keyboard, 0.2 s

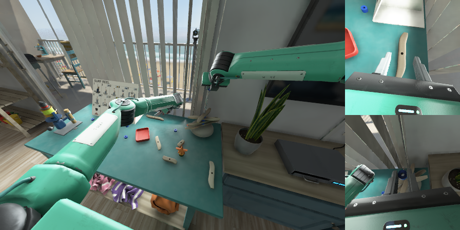R 197 255 564, 12 69 71, 99 0 -17, 20. L -114 529 713, -68 69 26, 36 1 93, 52. Base. Head 17 36. Camera 599, 0 61 79, 100 1 0

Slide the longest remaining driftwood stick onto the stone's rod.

R> x20 L> a3 f3 w1 q1
